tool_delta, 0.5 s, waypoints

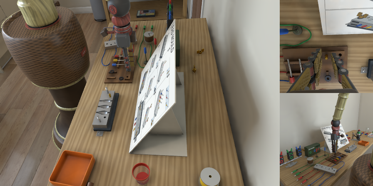R -113 617 792, -1 100 1, -10 0 -99, 24. Camera 672, -7 71 70, 99 10 0

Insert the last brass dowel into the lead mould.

R500500512500501500476
